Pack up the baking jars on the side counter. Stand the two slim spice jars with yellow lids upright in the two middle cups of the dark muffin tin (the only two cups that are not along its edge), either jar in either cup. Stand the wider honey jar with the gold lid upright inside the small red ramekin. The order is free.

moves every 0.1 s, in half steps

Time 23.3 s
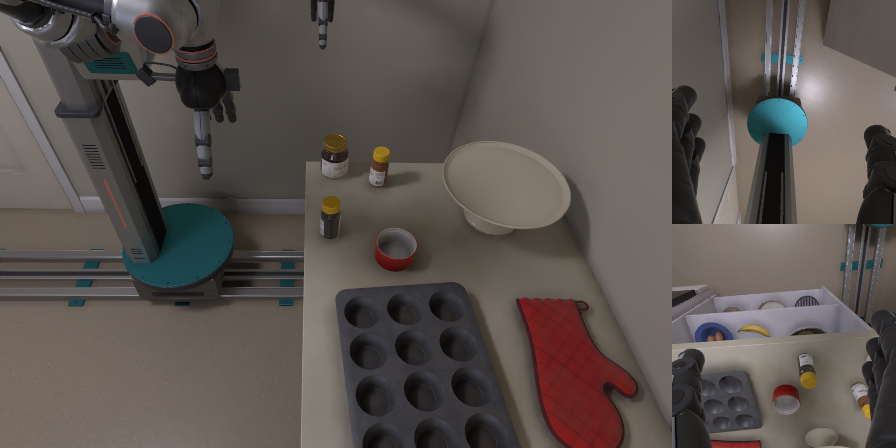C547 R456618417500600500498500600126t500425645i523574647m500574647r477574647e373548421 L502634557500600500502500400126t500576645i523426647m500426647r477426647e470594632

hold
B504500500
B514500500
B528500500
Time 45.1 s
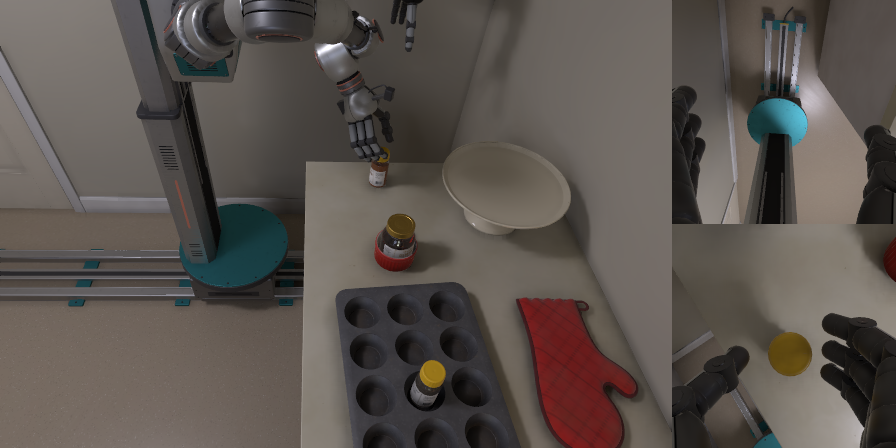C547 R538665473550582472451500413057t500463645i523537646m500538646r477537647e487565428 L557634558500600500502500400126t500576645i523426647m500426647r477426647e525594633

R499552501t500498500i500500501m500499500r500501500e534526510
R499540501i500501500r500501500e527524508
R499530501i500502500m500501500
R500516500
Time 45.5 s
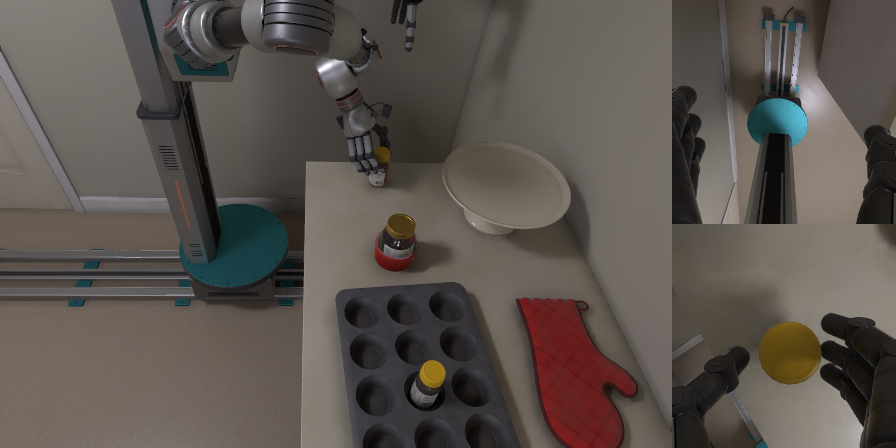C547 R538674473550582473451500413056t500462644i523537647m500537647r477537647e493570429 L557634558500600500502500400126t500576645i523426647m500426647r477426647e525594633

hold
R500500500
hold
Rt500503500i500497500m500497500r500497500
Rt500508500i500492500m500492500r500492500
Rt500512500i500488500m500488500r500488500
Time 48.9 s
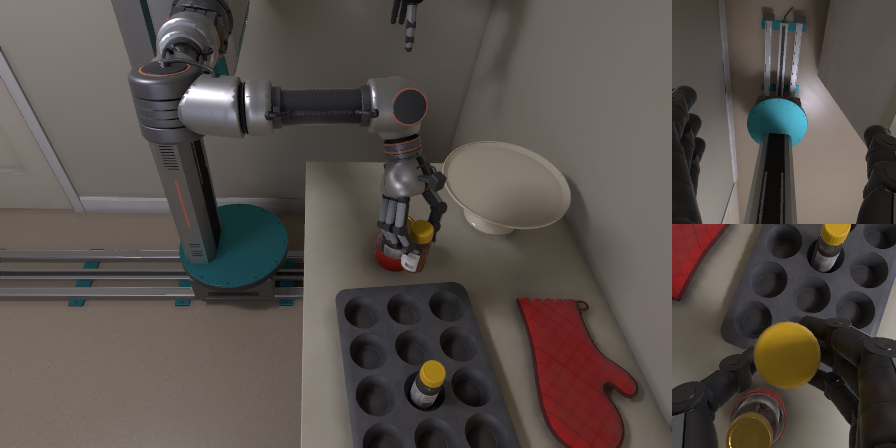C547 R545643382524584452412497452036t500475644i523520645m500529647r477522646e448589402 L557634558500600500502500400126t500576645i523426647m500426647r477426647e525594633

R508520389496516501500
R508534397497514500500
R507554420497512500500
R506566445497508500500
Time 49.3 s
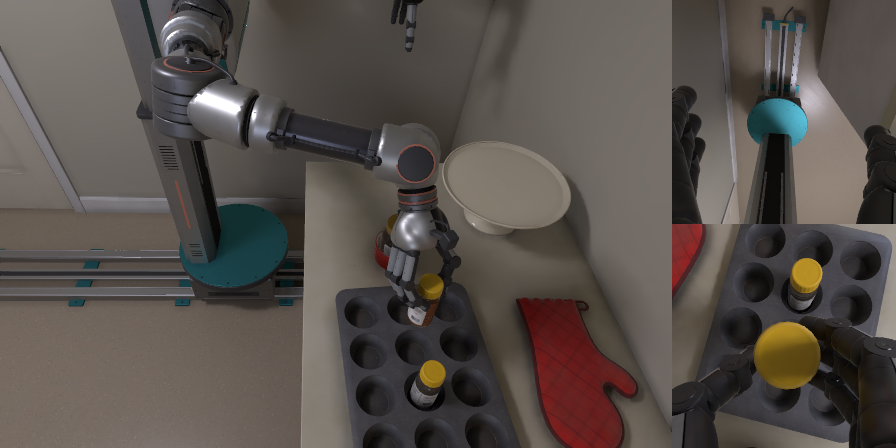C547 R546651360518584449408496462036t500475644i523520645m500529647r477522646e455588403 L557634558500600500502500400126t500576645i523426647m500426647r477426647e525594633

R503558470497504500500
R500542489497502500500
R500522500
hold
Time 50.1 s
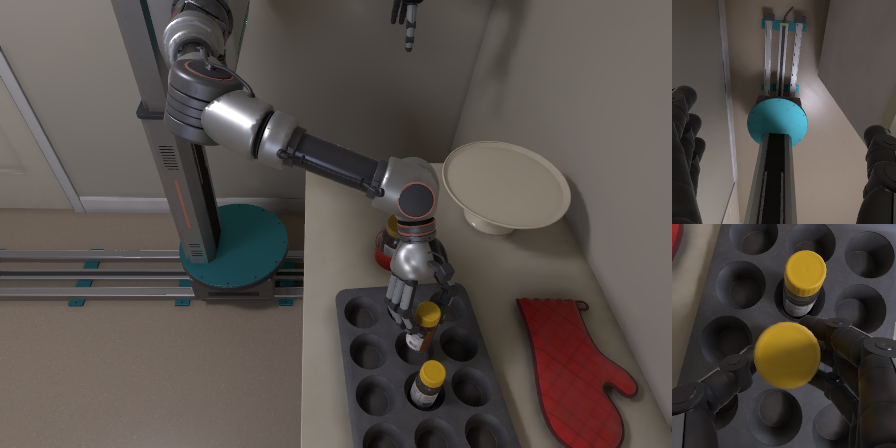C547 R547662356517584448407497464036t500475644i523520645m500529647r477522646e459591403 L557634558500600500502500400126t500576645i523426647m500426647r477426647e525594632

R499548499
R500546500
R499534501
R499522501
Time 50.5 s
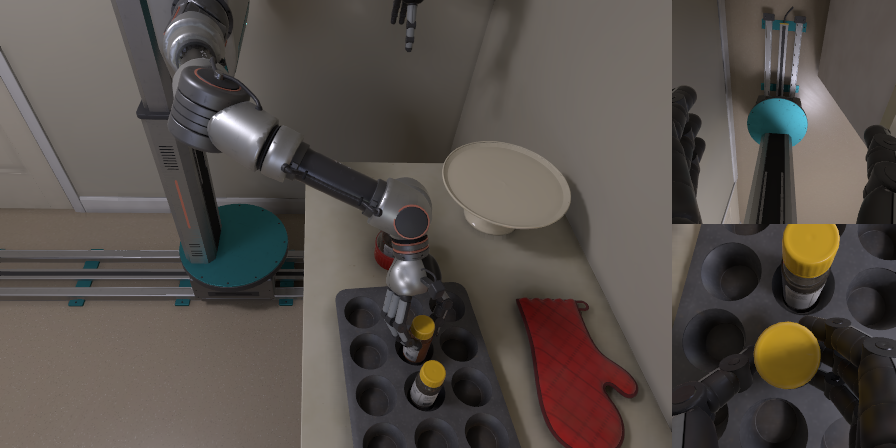C547 R547672356519583448406499465036t500475644i523520645m500529647r477522646e460593403 L557635558500600500502500400126t500576645i523426647m500426647r477426647e525594632

R499512501
hold
hold
hold
Rt500512497i500496499m500488497r500495499
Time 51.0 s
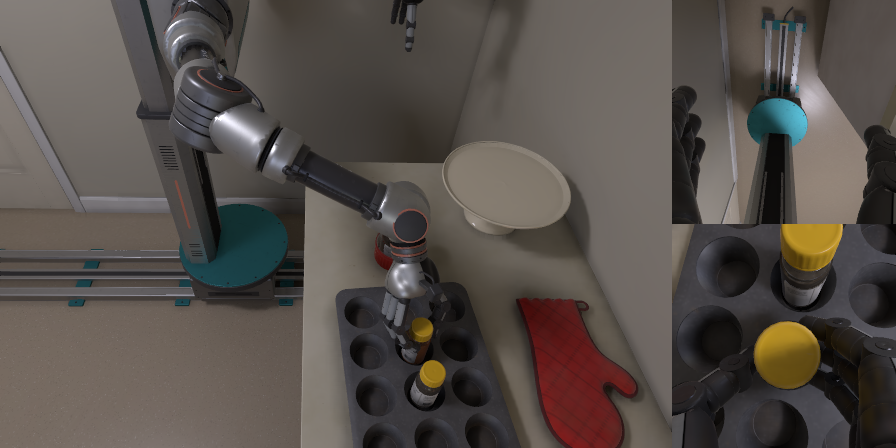C547 R546674356519583448406499465036t500475644i523520645m500529647r477522646e461593403 L557634558500600500502500400126t500576645i523426647m500426647r477426647e525594632

R500500500500498500500t500499500i500499500m500499500r500499500
R500500500500496500500i500501500m500501500r500501500
R500500500t500499500i500502500m500502500r500502500
R500500500500498500500t500499500i500503500m500502500r500503500
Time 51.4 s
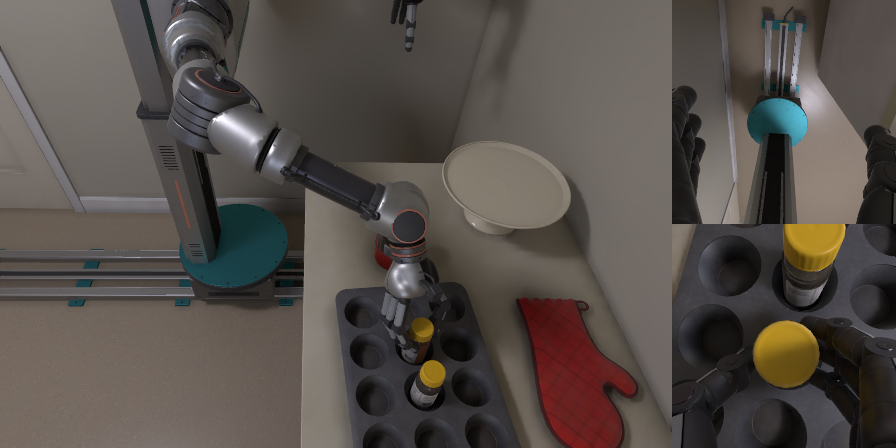C547 R546674356519583448407499463040t500473644i523521646m500531648r477523646e460594403 L557634558500600500502500400126t500576645i523426647m500426647r477426647e525594633

R501498499500498500500t500498500i500503500m500502500r500503500
R500486500t500490500i500513500m500507499r500512500
R500470500t500485500i500517500m500512499r500516500e486500497
R500448500t500484500i500517500m500512499r500516500e479500495
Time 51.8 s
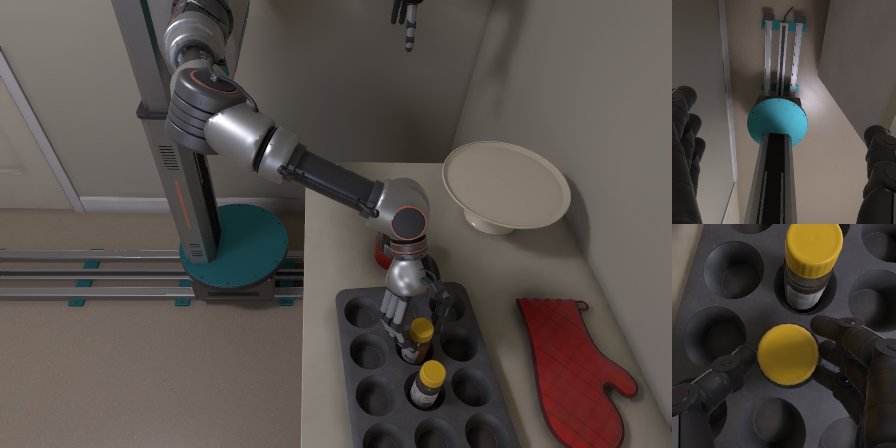C547 R547671356520583449407499462053t500466645i523532646m500537647r477533646e458594403 L557634558500600500502500400126t500576645i523426647m500426647r477426647e525594633

R498428504m500507499e477492496
R492416524i500506501m500502500
R483416546
R475434564
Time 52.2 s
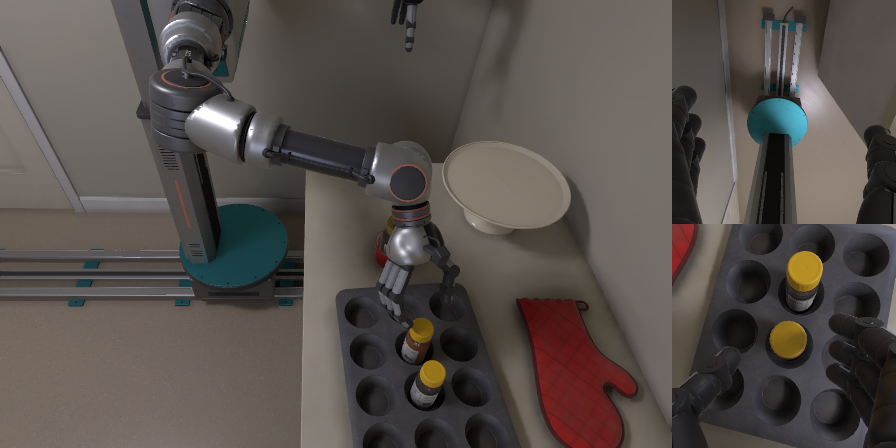C547 R545656359520583449408499462070t500456644i523543647m500544646r477542646e451593401 L557635558500600500502500400126t500576645i523426647m500426647r477426647e525594633

R470456571500500500500
R477474560e471530492
R484486542e485522495
R491496522
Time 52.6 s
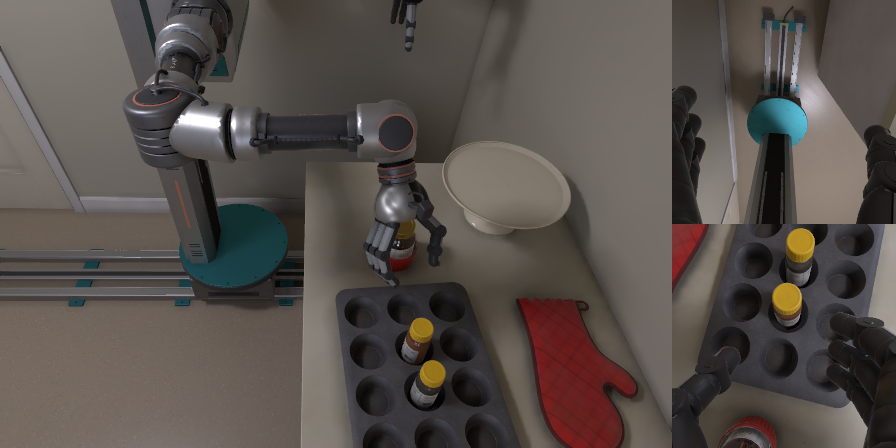C547 R540646374521583449408500462070t500455644i523543647m500543647r477543646e445598399 L557634558500600500502500400126t500576645i523426647m500426647r477426647e525594633

hold
hold
hold
hold
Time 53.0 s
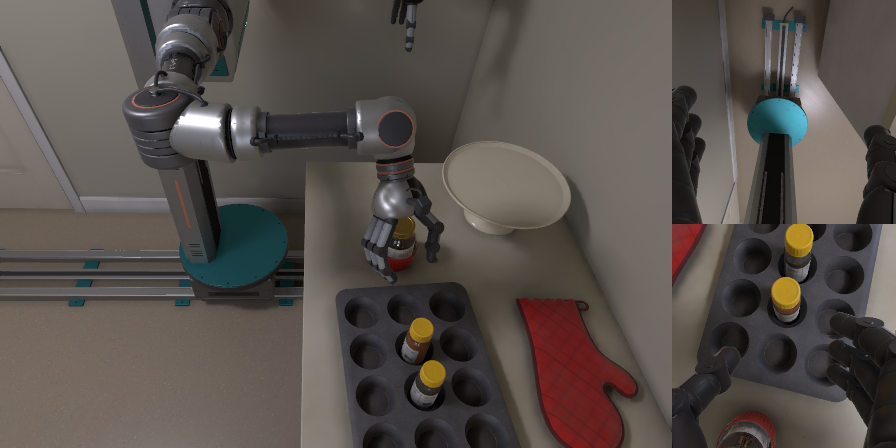C547 R539646375520583449408499462070t500455644i523543647m500543647r477543646e444598399 L557635558500600500502500400126t500576645i523426647m500426647r477426647e525594633

hold
hold
hold
hold
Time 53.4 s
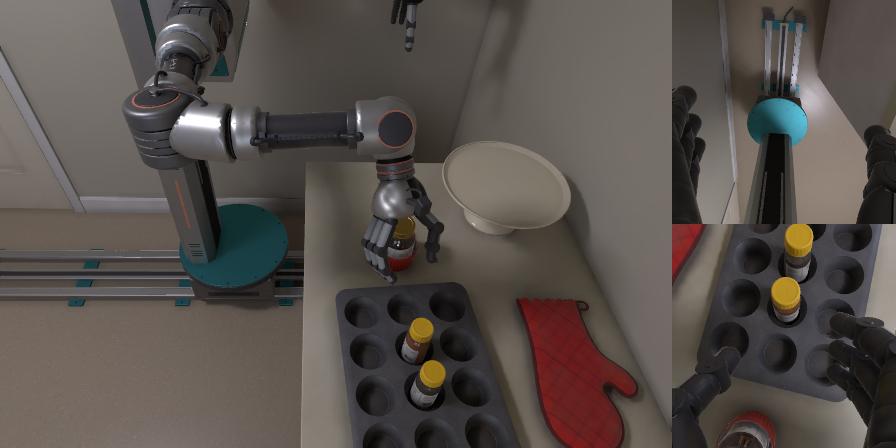C547 R539646375520583449408499462070t500455644i523543647m500543647r477543646e444598399 L557634558500600500502500400126t500576645i523426647m500426647r477426647e525594633

hold
hold
hold
hold
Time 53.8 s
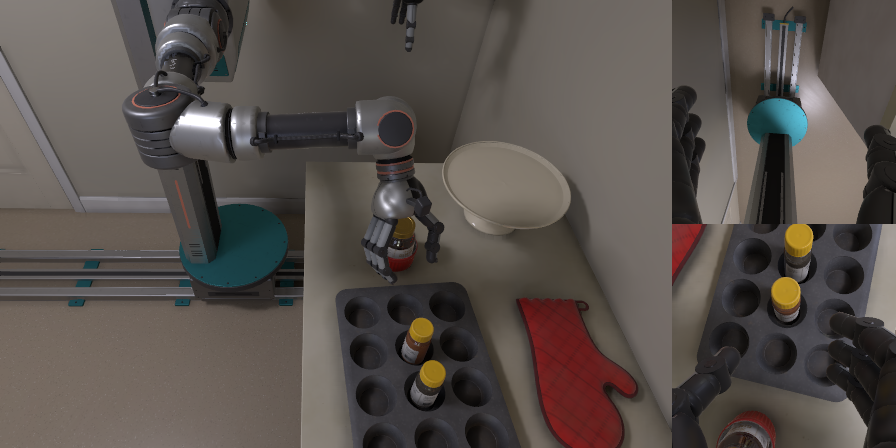C547 R539646375520583449408499462070t500455644i523543647m500543647r477543646e444598399 L557634558500600500502500400126t500576645i523426647m500426647r477426647e525594633

done
